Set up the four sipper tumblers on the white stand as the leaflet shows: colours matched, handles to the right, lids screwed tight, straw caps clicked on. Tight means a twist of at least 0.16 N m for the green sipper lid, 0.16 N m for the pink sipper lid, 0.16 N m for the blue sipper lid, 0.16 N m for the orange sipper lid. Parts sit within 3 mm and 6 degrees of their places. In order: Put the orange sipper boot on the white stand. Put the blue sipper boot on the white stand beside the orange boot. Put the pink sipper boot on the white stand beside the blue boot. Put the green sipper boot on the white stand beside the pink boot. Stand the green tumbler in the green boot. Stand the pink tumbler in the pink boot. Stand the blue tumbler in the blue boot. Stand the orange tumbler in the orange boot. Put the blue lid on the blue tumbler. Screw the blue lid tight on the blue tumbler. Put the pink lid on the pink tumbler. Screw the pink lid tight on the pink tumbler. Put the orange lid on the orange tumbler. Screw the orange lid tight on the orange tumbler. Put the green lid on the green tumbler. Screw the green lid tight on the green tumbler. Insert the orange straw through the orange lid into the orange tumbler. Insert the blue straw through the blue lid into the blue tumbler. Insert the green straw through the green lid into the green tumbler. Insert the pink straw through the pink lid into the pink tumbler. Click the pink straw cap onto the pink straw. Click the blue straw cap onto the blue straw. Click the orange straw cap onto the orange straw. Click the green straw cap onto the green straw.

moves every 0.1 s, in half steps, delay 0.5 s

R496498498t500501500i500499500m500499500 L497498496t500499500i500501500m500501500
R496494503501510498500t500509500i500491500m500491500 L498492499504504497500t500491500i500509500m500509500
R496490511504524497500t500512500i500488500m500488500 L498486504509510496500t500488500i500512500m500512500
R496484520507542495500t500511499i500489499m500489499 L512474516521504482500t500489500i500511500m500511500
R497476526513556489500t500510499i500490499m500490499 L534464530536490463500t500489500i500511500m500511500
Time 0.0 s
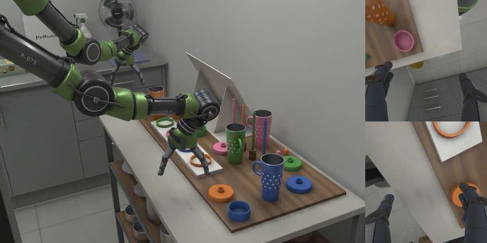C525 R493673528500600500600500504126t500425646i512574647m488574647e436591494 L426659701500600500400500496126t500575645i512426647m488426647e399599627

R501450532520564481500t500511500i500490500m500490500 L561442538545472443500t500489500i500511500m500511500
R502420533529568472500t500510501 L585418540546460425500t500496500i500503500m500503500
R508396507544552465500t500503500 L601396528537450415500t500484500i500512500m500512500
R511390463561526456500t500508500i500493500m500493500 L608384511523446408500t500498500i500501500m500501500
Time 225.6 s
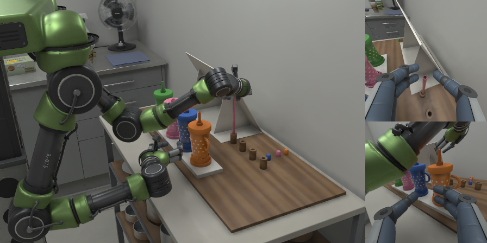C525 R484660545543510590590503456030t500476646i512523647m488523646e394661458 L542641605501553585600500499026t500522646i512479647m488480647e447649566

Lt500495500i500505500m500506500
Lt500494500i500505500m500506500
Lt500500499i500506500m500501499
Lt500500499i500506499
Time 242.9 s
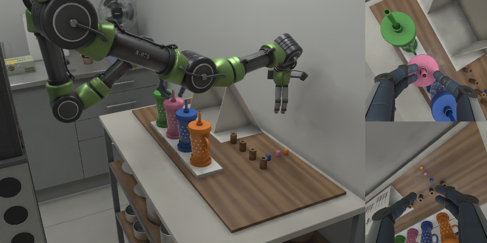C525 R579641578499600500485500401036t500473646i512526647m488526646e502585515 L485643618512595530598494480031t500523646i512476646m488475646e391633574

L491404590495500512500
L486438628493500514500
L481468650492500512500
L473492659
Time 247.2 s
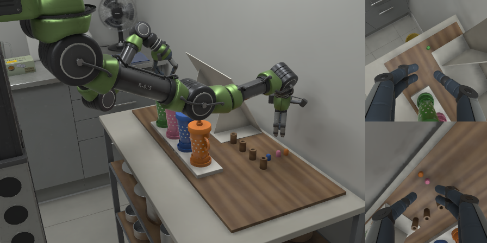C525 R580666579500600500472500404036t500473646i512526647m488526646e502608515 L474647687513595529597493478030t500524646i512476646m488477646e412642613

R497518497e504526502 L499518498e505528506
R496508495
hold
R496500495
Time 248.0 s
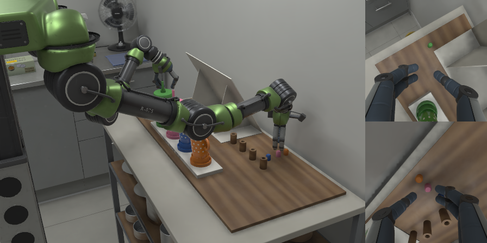C525 R580679579500600500472500404036t500473646i512526647m488526646e502623515 L474660687513595529597493478030t500524646i512476646m488477646e412657614

R497516497
R497532497
R499542496t500505500i500495500m500496500
R499540496t500506500i500494500m500495500
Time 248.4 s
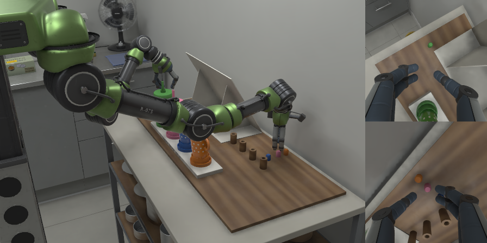C525 R580679579500600500472500404036t500473646i512526647m488526646e502623515 L474660687513595529597494478030t500524646i512476646m488477646e412657614

R499532496t500506500i500494500
R497518497t500506500i500494500m500495500
Rt500506500i500494500m500495500
R497502497t500506500i500494500m500495500
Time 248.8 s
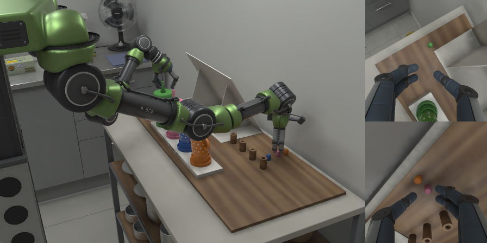C525 R580683579500600500472500404036t500473646i512526647m488526646e502623515 L474660687513595529597494478030t500524646i512476646m488477646e412657614

Rt500506500i500494500m500495500
Rt500506500i500494500m500495500
Rt500506499i500494499m500495500
Rt500502499i500498499m500499500
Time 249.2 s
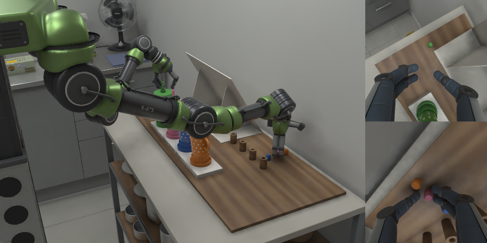C525 R581688579500600500472500404021t500481646i512519647m488520646e502621516 L474660687513595529597494478030t500524646i512476646m488477646e412657614

Rt500505498i500497499m500498499
Rt500508497i500495498m500495498
R496500495t500509496i500493497m500493497
Ri500493497
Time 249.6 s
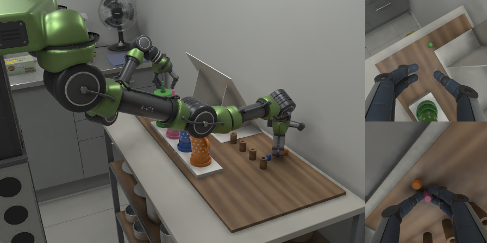C525 R581688579500600500472500404010t500487646i512512647m488515647e503621516 L474660687513595529597493478030t500524646i512476646m488477646e412657614

Ri500492497
R496490495t500507498i500494498m500494498
R495476497t500506498i500495498m500495498
R481450505t500505498
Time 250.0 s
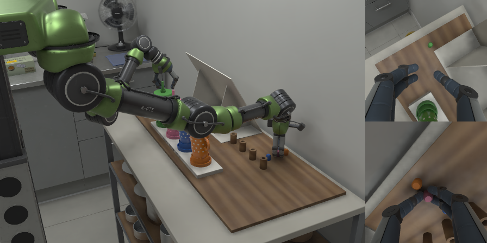C525 R581688579500600500472500404008t500488645i512512647m488514647e503621516 L474660687513595529597494478030t500524646i512476646m488477646e412657614

R456426516m500496499
R422412528505490496500t500505498i500496499
R394410538508474488500
R376414545515456480500
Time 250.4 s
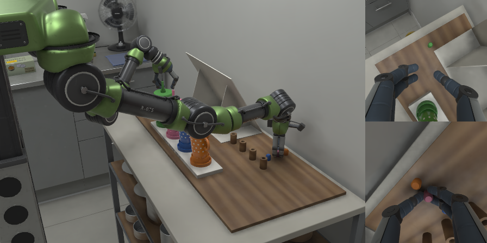C525 R580688578500600500472500404007t500488645i512511647m488514646e502621516 L474660687513595529597494478030t500524646i512476646m488477646e412657614

R369418548520442473500t500504499
R367420550520436471500
R367422552520434471500
R368422554515438474500
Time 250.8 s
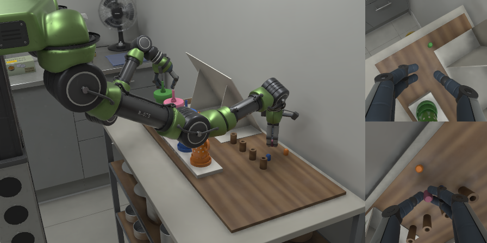C525 R573677582502600501475502403008t500488645i512512647m488514646e497628515 L474660687513595529597494478030t500524646i512476646m488477646e412657614

R370422556512444480500
R370422556507454486500
R368424557502464496500
R369424558495476504500
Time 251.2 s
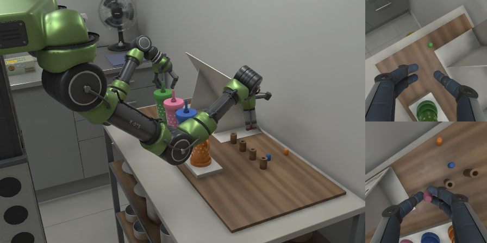C525 R552663591515598514507513401008t500488646i512511647m488514646e485642514 L474660687513595529597494478030t500524646i512476646m488477646e412657614

R369424558489488515500
R368424557482498520500
R368426557475506523500
R368432554472512523500
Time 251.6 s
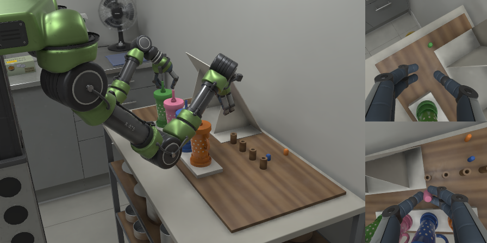C525 R531650600520595525538516409008t500488646i512511647m488514646e476647516 L474660687513595529597494478030t500524646i512476646m488477646e412657614

R372438549471516521500
R388450540474516516500
R413464530480512511500
R444478517
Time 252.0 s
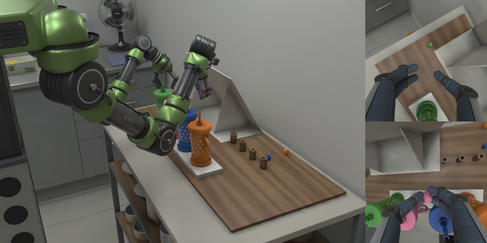C525 R509638610512597520543513411007t500488646i512511647m488514646e472642526 L474660687513595529597494478030t500524646i512476646m488477646e412657614

R471488506
hold
hold
hold
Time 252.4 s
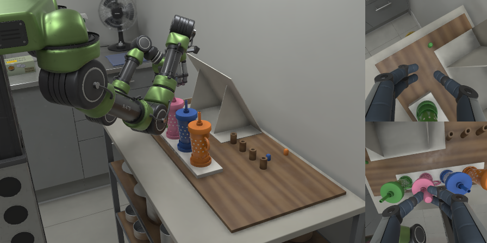C525 R489629618502600504534503406007t500488646i512511647m488514646e466632540 L474660687513595529597494478030t500524646i512476646m488477646e412657614

R497498497500500500500
hold
R497500497
R500510497499500498500
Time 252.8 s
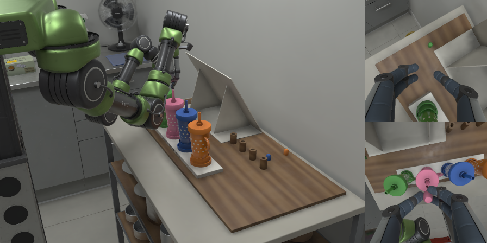C525 R483627620500600500533500405007t500488646i512511647m488514646e463628544 L474660687513595529597494478030t500524646i512476646m488477646e412657614

R500522497497500497500
R502536499496500495500
R500544500495500494500
R499540498
R497532497496500495500
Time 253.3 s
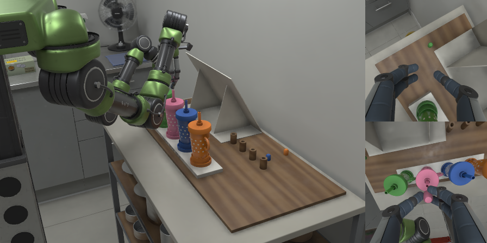C525 R483627620500600500533500405007t500488646i512511647m488514646e463628544 L474660687513595529597493478030t500524646i512476646m488477646e412657614

R499524496
R500520497
R500518497
R499514496
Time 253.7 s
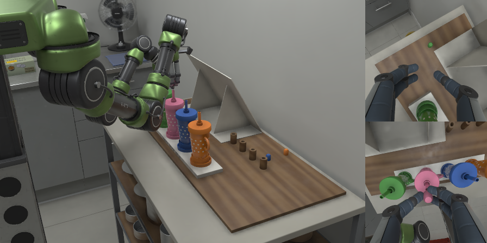C525 R484632620502600498533498405007t500488646i512511647m488514646e462630543 L474660687513595529597494478030t500524646i512476646m488477646e412657614

hold
R499504496
hold
hold
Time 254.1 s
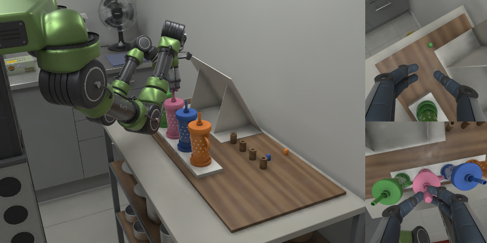C525 R484637620504600496532495406007t500488646i512511647m488514646e461632542 L474660687513595529597494478030t500524646i512476646m488477646e412657614

Rt500506498i500496498m500495498
Rt500511496i500492497m500491497
R499502496t500515493i500488495m500488495
R497504497t500515493m500487495
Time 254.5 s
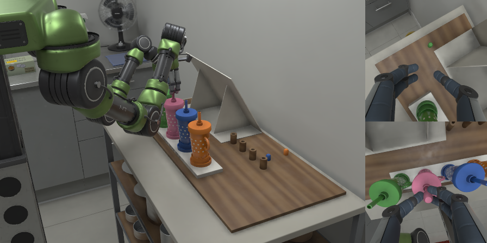C525 R484639620504600496532495406007t500488646i512511647m488514646e461633541 L474660687513595529597493478030t500524646i512476646m488477646e412657614

R497506497
R497510497i500488495
R499512496
R500514497
R500514497
hold
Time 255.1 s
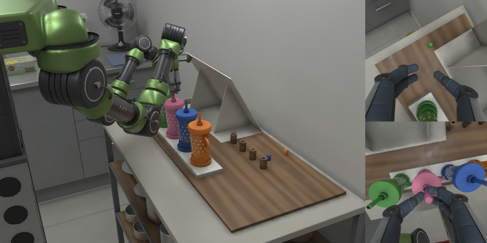C525 R484639620504600496532495406005t500490645i512511646m488513646e461634541 L474660687513595529597494478030t500524646i512476646m488477646e412657614

hold
Rt500507497i500494498m500493498
R499510496t500500501i500499500m500499500
Rt500499500i500501500m500502500
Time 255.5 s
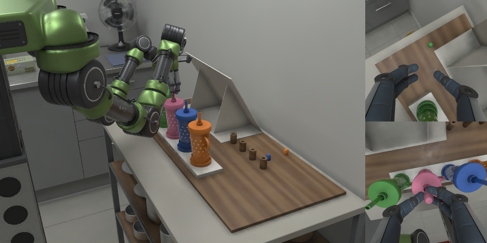C525 R484640620504600497533495406005t500490645i512510646m488513646e460634541 L474660687513595529597493478030t500524646i512476646m488477646e412657614

R499508496t500498500i500503500m500503500
Rt500497499i500504500m500504500
Rt500491500i500509500m500508500
Rt500489500i500511500m500510500
R497494497i500508500m500506500
R499482498
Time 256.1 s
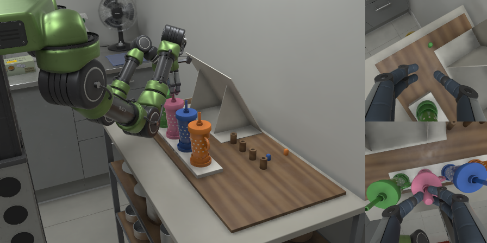C525 R484641620504600496533495406009t500487646i512512646m488515646e460634541 L474660687513595529597494478030t500524646i512476646m488477646e412657614

R500462497t500498500
R503428495503500500500
R513400487t500497500i500503500m500502500
R540400467510500500500
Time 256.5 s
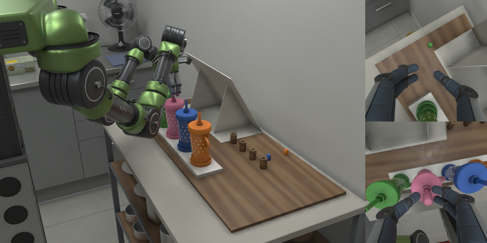C525 R484641620504600496532495406027t500478645i512521646m488523646e460635540 L474660687513595529597494478030t500524646i512476646m488477646e412657614

R574420445516500497500i500502500
R602464426519496492500
R619502418517490489500
R622536418511484488500
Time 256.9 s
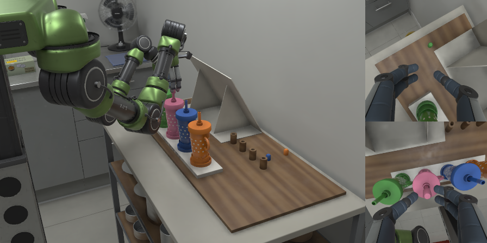C525 R484634620504600497532496406032t500475645i512524646m488524646e461632542 L474660687513595529597494478030t500524646i512476646m488477646e412657614

R621552421508482488500
R620564425502484490500
R618570426498486491500
R618576429493488495500
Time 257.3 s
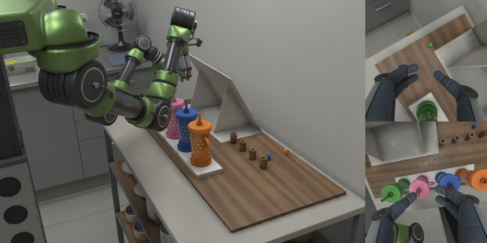C525 R496622612506600506533503406036t500473645i512526646m488526646e469629541 L474660687513595529597493478030t500524646i512476646m488477646e412657614

R617578432490490500500
R619580433488494507500
R618582436488498510500
R617586438490504513500
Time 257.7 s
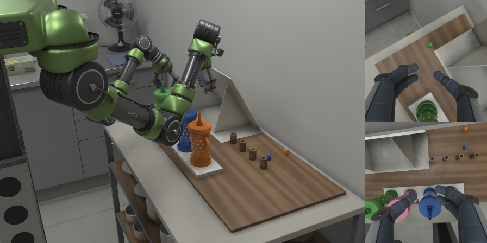C525 R517631599512599511543505410036t500473645i512526646m488526646e477635530 L474660687513595529597494478030t500524646i512476646m488477646e412657614

R614588440491508515500
R611594443495512512500
R605598445496512511500
R593602452
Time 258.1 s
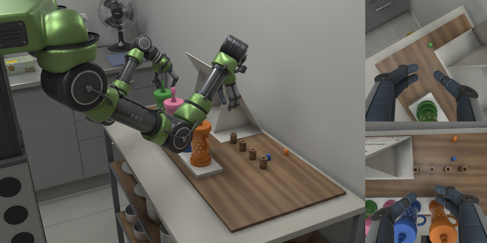C525 R537644588510599506548500412036t500473645i512526646m488526646e485636522 L474660687513595529597493478030t500524646i512476646m488477646e412657614

R576602461
R551588474
R530566483500502497500
R511538491
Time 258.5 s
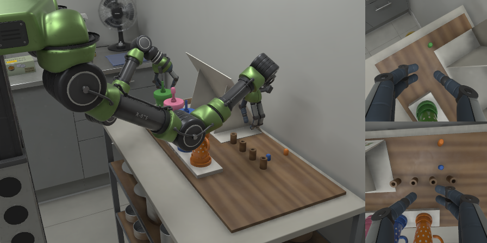C525 R556660579502600500544500410036t500473645i512526646m488526646e494632516 L474660687513595529597493478030t500524646i512476646m488477646e412657614

hold
hold
hold
hold
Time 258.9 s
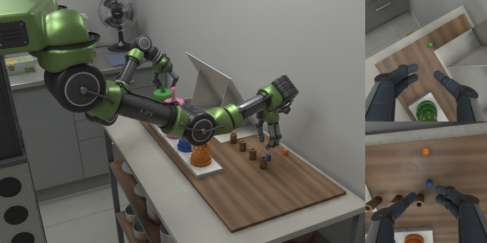C525 R568676573499600500541500409036t500473645i512526646m488526646e501625513 L474660687513595529597494478030t500524646i512476646m488477646e412657614

hold
R497516497
R497532497t500504500i500496500m500497500
R497546497i500495500m500496500
R497546497t500504500m500496500
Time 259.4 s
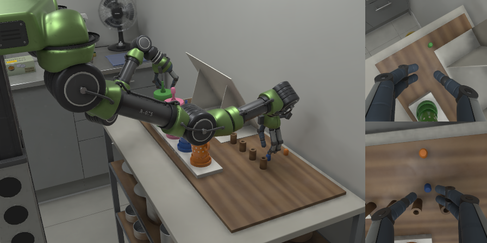C525 R569680573500600500541500409036t500473645i512526646m488526646e502625513 L474660687513595529597494478030t500524646i512476646m488477646e412657614

R497534497t500504500i500495500m500496500
Rt500504500i500495500m500496500
Rt500504500i500495500m500496500
Rt500504500i500495500m500496500
Rt500504500i500495500m500496500
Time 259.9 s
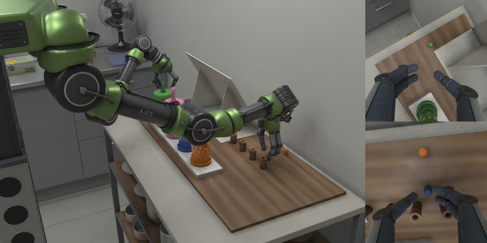C525 R569684573500600500541500409031t500475645i512523646m488524646e502625513 L474660687513595529597494478030t500524646i512476646m488477646e412657614

R497500497t500504500i500495500m500496500
Rt500504500i500495500m500496500
Rt500504500i500495500m500496500
Rt500504500i500495500m500496500
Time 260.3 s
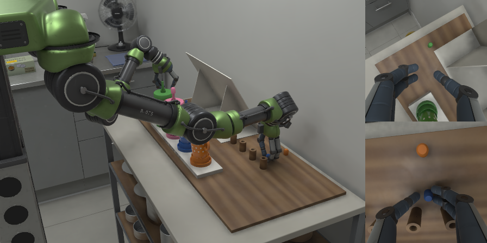C525 R569688573500600500541500409021t500480645i512518646m488519646e502625513 L474660687513595529597494478030t500524646i512476646m488477646e412657614

Rt500501500i500499500m500501500
Rt500503498i500498498m500498499
Rt500506497i500496498m500495498
R496492495t500507497i500495498
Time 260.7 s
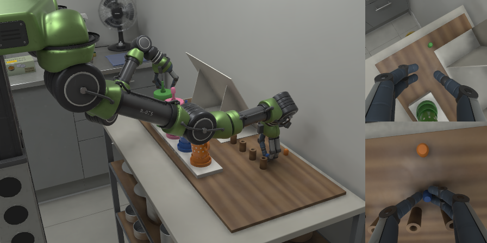C525 R569688573500600500541500409012t500485645i512512647m488515646e502625513 L474660687513595529597493478030t500524646i512476646m488477646e412657614

R495474497500502500500t500505498
R478448502500506500500t500504499i500496499m500496499
R454420510500510500500i500497499m500497499
R423400517500516500500t500503499
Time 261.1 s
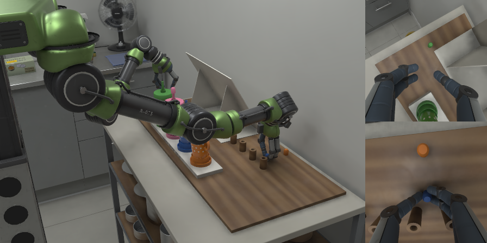C525 R569688573500600500541500409010t500486645i512510647m488514646e502625513 L474660687513595529597493478030t500524646i512476646m488477646e412657614

R401390524500520500500
R385390527501524502500
R378394531501526502500i500498499
R373396532500528503500
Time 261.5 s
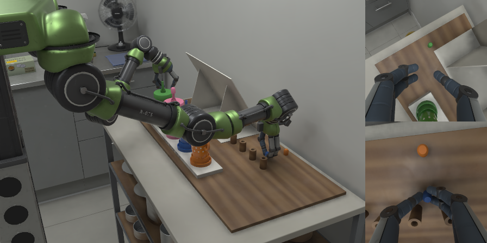C525 R569685573500600500540500408008t500487645i512510646m488513646e501626513 L474660687513595529597494478030t500524646i512476646m488477646e412657614

R372398533498528501500
R372398533498528501500
R370400534501528502500t500503499
R369402533504528502500
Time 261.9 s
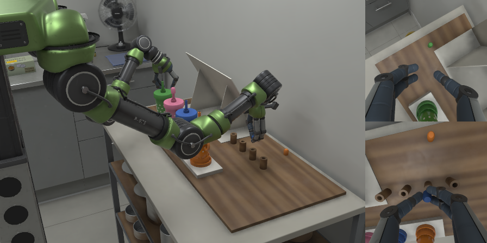C525 R555668577501600500530500405008t500486645i512510646m488513646e491637513 L474660687513595529597494478030t500524646i512476646m488477646e412657614

R369404533507528499500
R370408531509526498500
R372414530510524500500
R389432526504520502500
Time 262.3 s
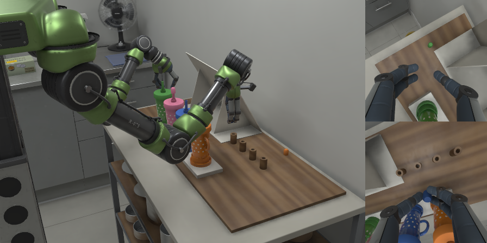C525 R534651583501600500515500401008t500486645i512510646m488513646e482642517 L474660687513595529597494478030t500524646i512476646m488477646e412657614

R416458520493512504500
R448482512488506505500
R474494506
hold
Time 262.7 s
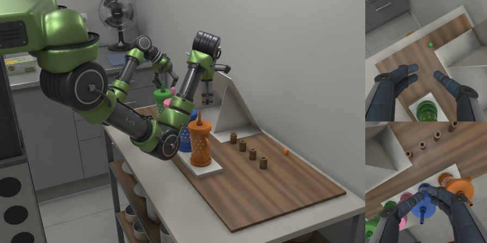C525 R513635589502600503499503400008t500486645i512510646m488513646e474643523 L474660687513595529597494478030t500524646i512476646m488477646e412657614

R497498497498500501500
hold
hold
hold
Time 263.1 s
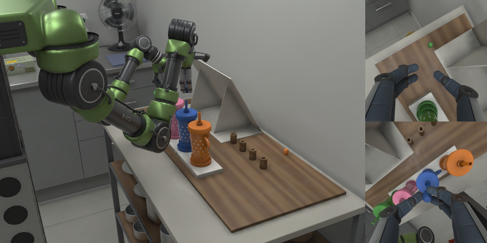C525 R497627593501600502490502401008t500486645i512510646m488513646e468641530 L474660687513595529597493478030t500524646i512476646m488477646e412657614

hold
R500500497
R502500499
hold
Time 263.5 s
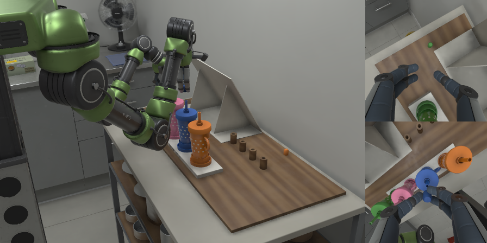C525 R496627593500600500489500401008t500486645i512510646m488513646e468640531 L474660687513595529597494478030t500524646i512476646m488477646e412657614

R500500497
hold
hold
R499514496
R502528496498500501500
